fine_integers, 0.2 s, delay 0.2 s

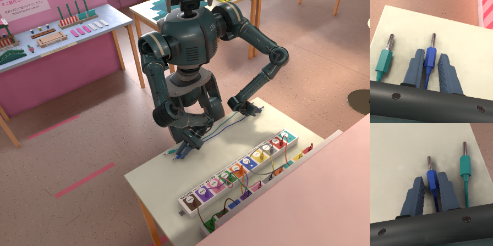R 278 -283 15, 0 -79 -62, -100 0 -1, 22. L 284 228 15, 2 78 -62, 100 -2 0, 22. Base. Camera 1120 -735 1119, -63 37 -68, 58 81 -9
27760,-28271,1533,16758,-16872,8211,2229,28388,22786,1529,-17051,-16669,-8280,2231,0,0,0

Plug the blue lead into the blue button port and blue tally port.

27769,-28272,1433,16673,-16934,8170,29,28391,22788,1430,-17069,-16680,-8264,31,-6,-17,-1
